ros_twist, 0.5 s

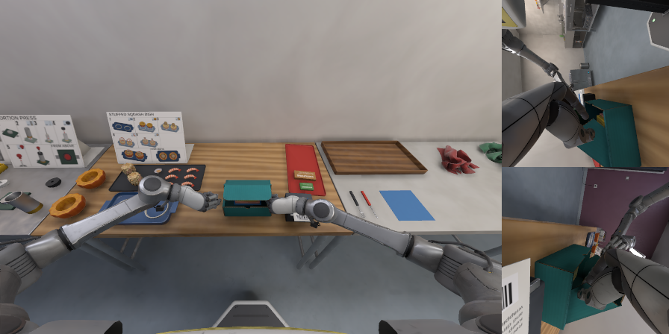R 547 -85 1010, 84 29 -46, -32 95 0, 0, tips 17 43 133, 18 56 135, 7 48 67, -11 47 60. L 522 147 1037, 62 -51 -60, 62 78 -3, 11, tips 15 -32 134, 16 -70 136, 7 -47 80, -11 -43 71. Base. Head 0 46. Camera 134 0 1624, 70 0 -72, 0 -100 0

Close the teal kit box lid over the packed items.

right_twist: {linear: {x: 0.000, y: 0.001, z: 0.000}, angular: {x: 0.00, y: 0.00, z: 0.00}}
right_gripper: {position: 0.000}
right_thumb: {thumb_x: 0.000, thumb_y: 0.000, thumb_z: 0.000}
right_index: {index_x: 0.000, index_y: 0.000, index_z: 0.000}
right_middle: {middle_x: 0.000, middle_y: 0.000, middle_z: 0.000}
right_ring: {ring_x: 0.000, ring_y: 0.000, ring_z: 0.000}
left_twist: {linear: {x: 0.145, y: -0.009, z: 0.055}, angular: {x: 0.09, y: 0.27, z: -0.62}}
left_gripper: {position: 0.010}
left_thumb: {thumb_x: 0.000, thumb_y: 0.000, thumb_z: 0.000}
left_index: {index_x: 0.000, index_y: 0.000, index_z: 0.000}
left_middle: {middle_x: 0.000, middle_y: 0.000, middle_z: 0.000}
left_ring: {ring_x: 0.000, ring_y: 0.000, ring_z: 0.000}
cmd_vel: {linear: {x: 0.000, y: 0.000}, angular: {z: 0.000}}
head: {pan: 0.00, tilt: 0.00}
